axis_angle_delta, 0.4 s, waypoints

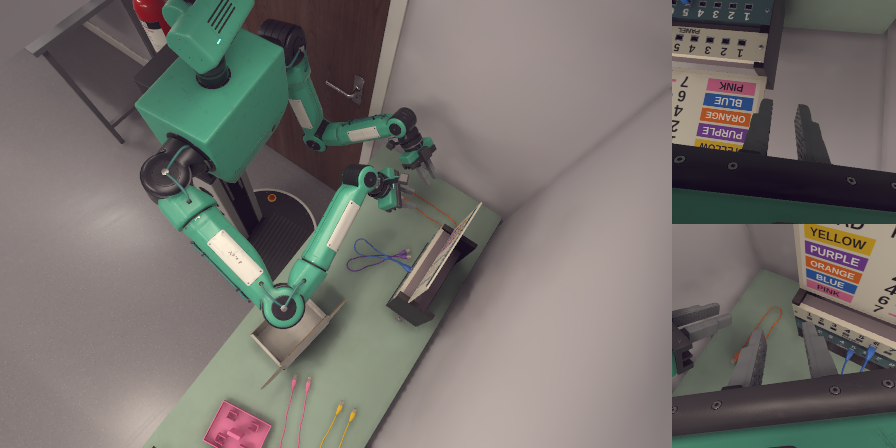R 592 97 398, 66 40 -63, 51 -86 -1, 36. L 616 243 310, 75 -23 -62, 30 95 0, 23. Base. Camera 593 -433 1396, -14 33 -93, 87 49 4

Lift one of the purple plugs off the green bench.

right position: 5.1 0.0 -6.9; rotation: -0.47 0.88 -0.01 4.3; gripper: 3.6
left position: 0.0 0.0 0.0
base: 0.0 0.0 0.0
